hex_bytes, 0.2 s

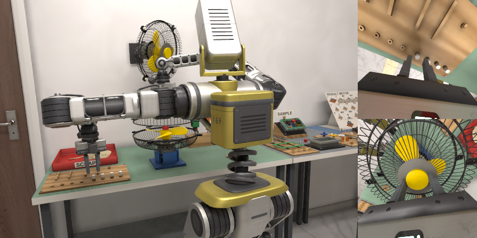R -74 134 1184, 0 100 0, -95 0 32, 54. L -362 349 975, 0 100 0, 85 0 53, 29. Base. Camera 407, -1 16 99, 100 4 0

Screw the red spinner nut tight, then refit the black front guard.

7F87F189780080080099C802800874800800800C3D800800800
